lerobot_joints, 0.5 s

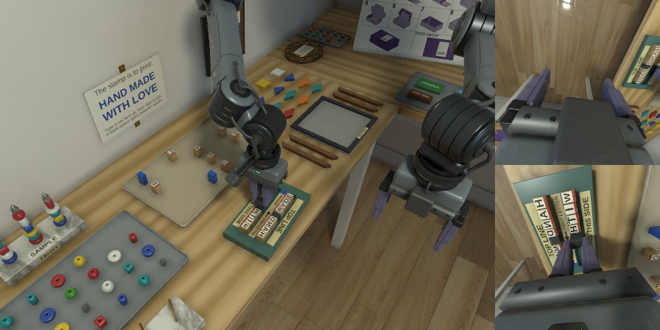R joints 16 15 -55 75 -52 -62 -83, 322 -61 64, 0 0 -100, 8 -100 0, 19. L joints -15 -9 12 115 -35 -100 20, 330 240 216, 0 0 -100, 0 -100 0, 94. Torso joints 772. Base. Camera 778 247 725, -56 -43 -71, -60 80 -1
{"right_j1.pos": 15.6, "right_j2.pos": 15.2, "right_j3.pos": -54.7, "right_j4.pos": 75.1, "right_j5.pos": -52.2, "right_j6.pos": -62.3, "right_j7.pos": -82.8, "right_grip.pos": 20, "left_j1.pos": -15.2, "left_j2.pos": -9.1, "left_j3.pos": 11.7, "left_j4.pos": 114.9, "left_j5.pos": -34.6, "left_j6.pos": -99.8, "left_j7.pos": 20.5, "left_grip.pos": 100, "t1.pos": 771.5, "forward.pos": 0.0, "left.pos": 0.0, "turn_left.pos": 0.0}

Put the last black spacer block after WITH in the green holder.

{"right_j1.pos": 17.1, "right_j2.pos": 14.7, "right_j3.pos": -58.8, "right_j4.pos": 70.2, "right_j5.pos": -46.0, "right_j6.pos": -58.3, "right_j7.pos": -86.0, "right_grip.pos": 12, "left_j1.pos": -15.2, "left_j2.pos": -9.1, "left_j3.pos": 11.7, "left_j4.pos": 114.9, "left_j5.pos": -34.6, "left_j6.pos": -99.8, "left_j7.pos": 20.5, "left_grip.pos": 100, "t1.pos": 771.5, "forward.pos": -0.2, "left.pos": -0.1, "turn_left.pos": 0.0}
